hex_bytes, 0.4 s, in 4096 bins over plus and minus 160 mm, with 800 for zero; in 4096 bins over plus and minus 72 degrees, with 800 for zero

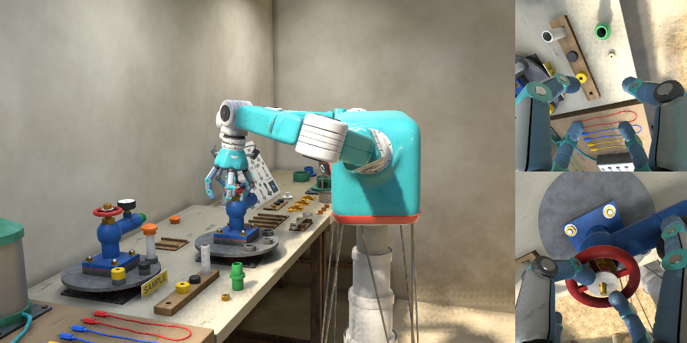R -79 382 1735, 5 100 1, 100 -4 -2, 24, tips 0 -17 110, 79 0 120, 0 21 112, -79 0 120. L -83 330 1398, -14 99 2, 99 14 8, 62, tips 0 38 123, 37 0 123, 0 -38 123, -38 0 123. Base. Camera 605, 0 19 98, 100 2 0

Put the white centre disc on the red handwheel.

7FF8008067F97FE800C1A8007A281680080080080087F825800800800800800800800800800823800800800800800800800800800800800800800800800
